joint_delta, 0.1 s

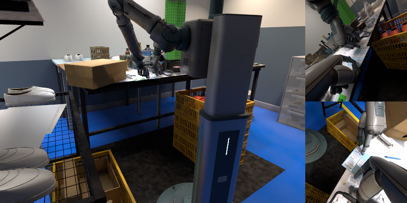R joints 88 -13 83 35 -51 -95 -27, 582 107 823, 12 -47 -88, -18 86 -48, 8, tips 15 28 122, 15 66 123, 7 36 87, -9 31 78, -18 32 70. L joints 148 45 -4 126 -28 15 -43, 488 234 795, 13 -6 -99, -89 43 -14, 0, tips 33 -78 94, 29 -110 116, 5 -29 74, -8 -26 69, -19 -28 65. Torso joints 726. Camera -800 504 1083, 92 -23 -32, -24 -97 1

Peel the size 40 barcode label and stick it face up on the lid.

R498484501474503495492501t500499500i500501501r500500499l501500500 L483480506491513490506500t500500501i499510504m500500500r499500501l501499501
